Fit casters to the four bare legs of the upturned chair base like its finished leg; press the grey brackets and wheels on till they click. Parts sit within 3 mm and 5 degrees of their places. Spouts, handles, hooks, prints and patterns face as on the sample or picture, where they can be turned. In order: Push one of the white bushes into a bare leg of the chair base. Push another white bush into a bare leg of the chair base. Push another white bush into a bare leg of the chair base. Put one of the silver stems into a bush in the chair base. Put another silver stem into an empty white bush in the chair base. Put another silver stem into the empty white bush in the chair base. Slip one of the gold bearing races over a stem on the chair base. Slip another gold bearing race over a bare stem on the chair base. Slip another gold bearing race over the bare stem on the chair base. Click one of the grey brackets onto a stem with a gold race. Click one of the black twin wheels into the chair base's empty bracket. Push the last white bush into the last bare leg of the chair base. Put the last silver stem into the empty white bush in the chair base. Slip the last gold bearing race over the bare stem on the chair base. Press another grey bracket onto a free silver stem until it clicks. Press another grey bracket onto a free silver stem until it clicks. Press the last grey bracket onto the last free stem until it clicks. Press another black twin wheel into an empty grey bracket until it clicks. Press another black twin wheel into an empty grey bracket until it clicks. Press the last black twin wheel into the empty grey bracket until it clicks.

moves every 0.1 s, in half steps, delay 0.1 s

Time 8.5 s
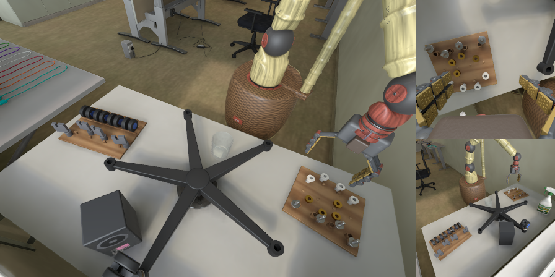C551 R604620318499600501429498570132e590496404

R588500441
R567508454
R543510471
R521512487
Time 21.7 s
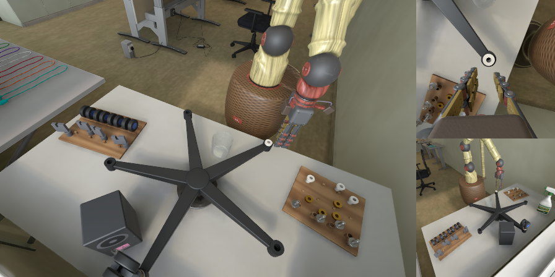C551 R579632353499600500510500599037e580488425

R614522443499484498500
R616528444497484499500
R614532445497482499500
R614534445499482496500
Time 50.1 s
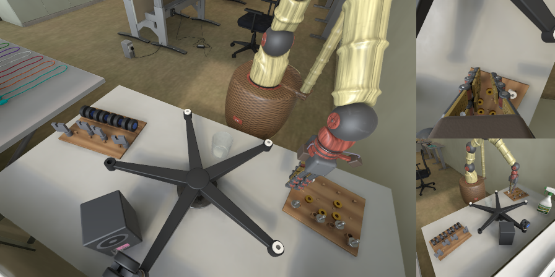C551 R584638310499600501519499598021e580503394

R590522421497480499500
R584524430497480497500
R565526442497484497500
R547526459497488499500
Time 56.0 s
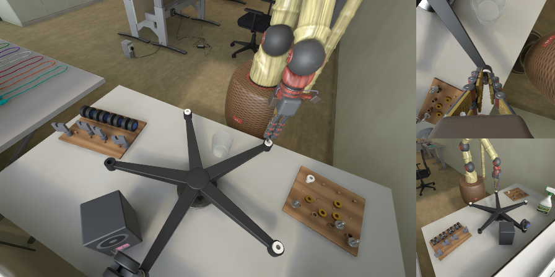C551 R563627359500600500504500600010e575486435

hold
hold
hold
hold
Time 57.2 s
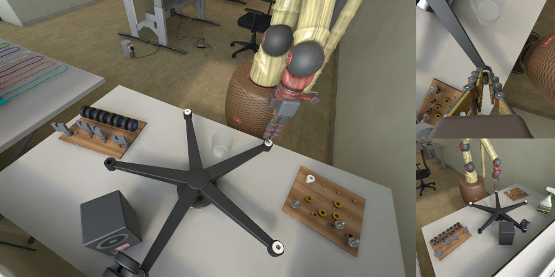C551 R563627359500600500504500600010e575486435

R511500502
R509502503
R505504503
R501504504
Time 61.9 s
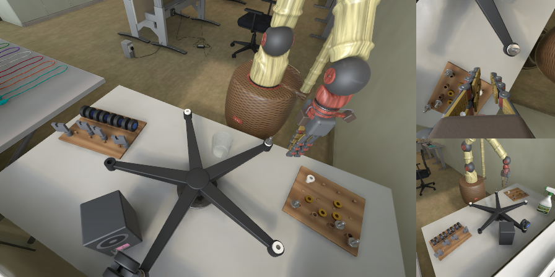C551 R583627336499600501501499600021e580491416

R572526402497496499500
R572528402497496499500
R573530404497496499500
R573530404497496499500
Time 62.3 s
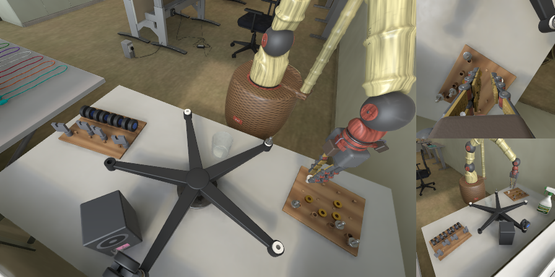C551 R598633315499600501499499600021e587501398

R571532404
R569536409497496499500
R561538418
R548538435
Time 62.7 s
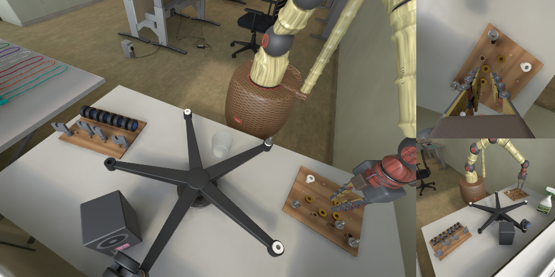C551 R612641296499600501496498600021e594514382

R535532454497498497500
R518524477
R507514489
hold
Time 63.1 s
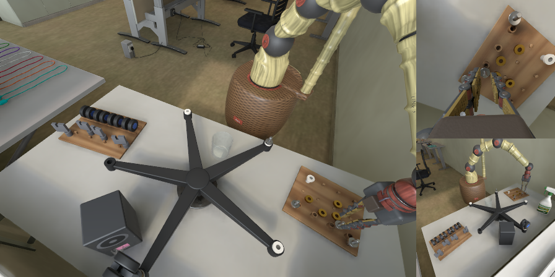C551 R617647289500600501495499600021e597521376

R499500503498500501500
hold
hold
R501496502
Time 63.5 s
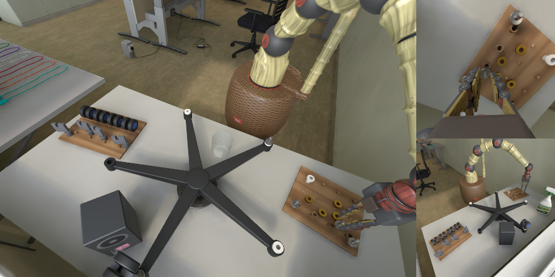C551 R617647289500600500495500600021e597521376

R501500502
R501506502
R499518504
R499530504
R499532503
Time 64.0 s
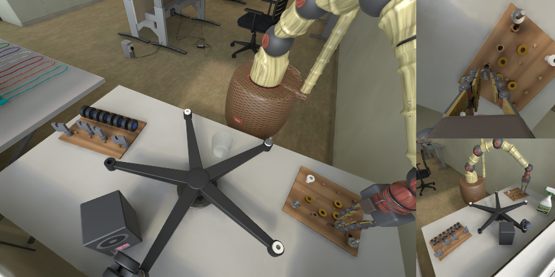C551 R617651289500600500495500600021e597523375

R501522502
R501510502
hold
R499496504
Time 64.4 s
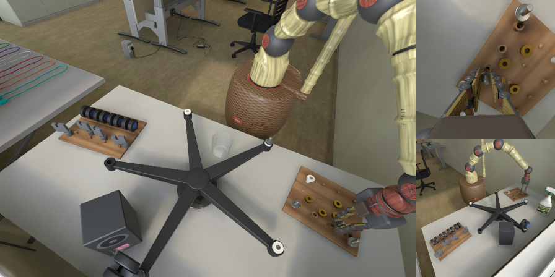C551 R617655289500600500495500600021e598525374

R499494504500500500479
hold
R501496502
hold
hold
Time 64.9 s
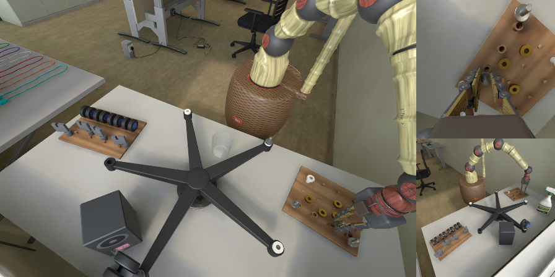C551 R617655289500600500495500600019e598525374

hold
hold
hold
hold
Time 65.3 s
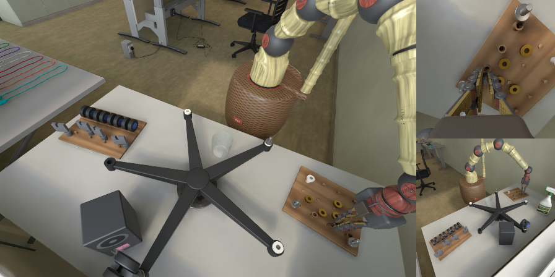C551 R617655289500600500495500600010e598525374

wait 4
R499494504
hold
hold
hold
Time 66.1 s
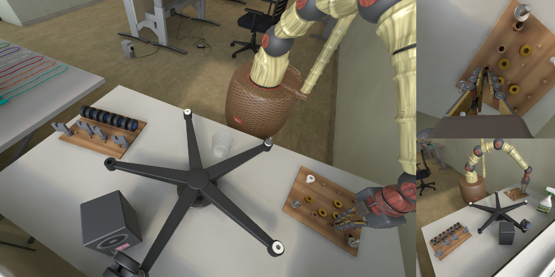C551 R617655290500600500495500600010e597525374

R501468502
R498444501
R493442498
R484464501500500500500
R466470493
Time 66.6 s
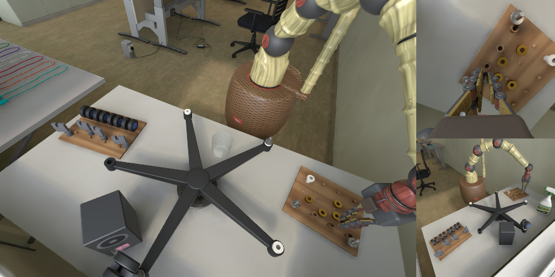C551 R615646289500600500495500600010e596520377

R446460484
R423448477
R407442474
R396442472
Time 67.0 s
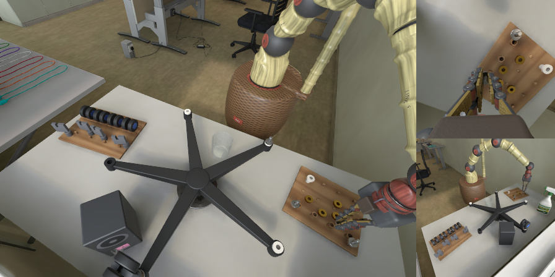C551 R604639285500600500495500600010e589517377

R393444471
R392446469
R392450469
R390456469
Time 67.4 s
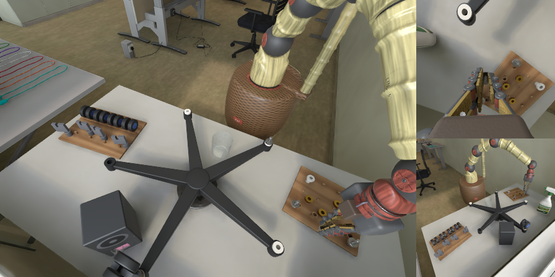C551 R579627278500600500495500600010e578517376

R390464469
R397478471
R409494476
R431506483
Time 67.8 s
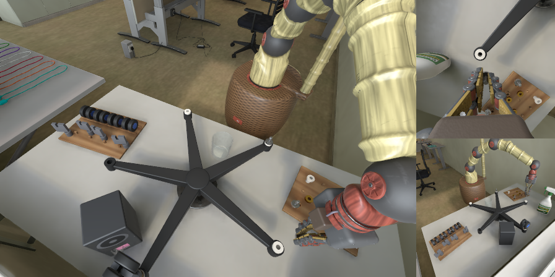C551 R560623272501600500495500600010e569521372

R452510489
R477510495
R492510501
hold
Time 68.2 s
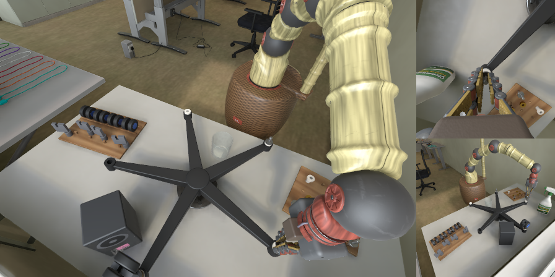C551 R551625269500600500495500600010e566525370

hold
R499496504
hold
hold
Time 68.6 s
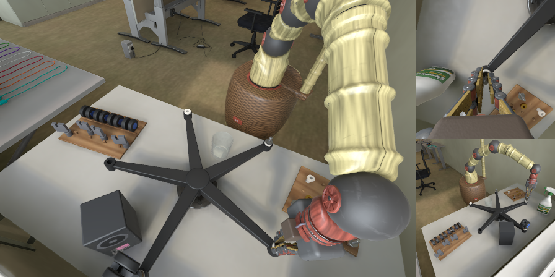C551 R551626269500600500495500600010e565525370

hold
R508498504
R512500504
R515502506
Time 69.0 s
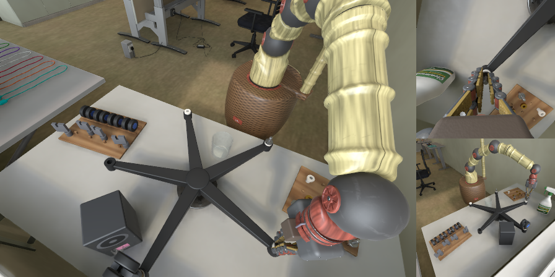C551 R552627270500600500495500600010e566525370

R508502506
R504504505
R501504502
R499506503
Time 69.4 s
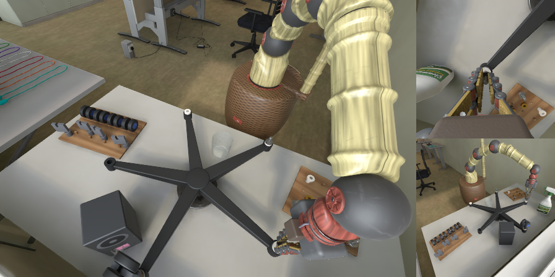C551 R553628270500600500495500600010e567525369

R499506503
R500514506
R501524508
R501526508
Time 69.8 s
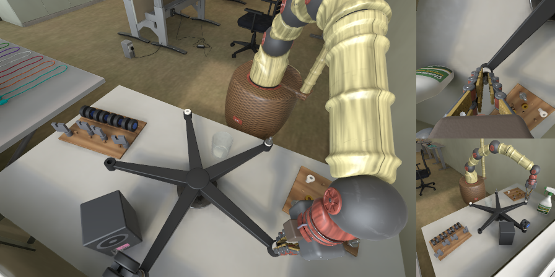C551 R553629270500600499495501600010e566525369

hold
hold
hold
R500522506
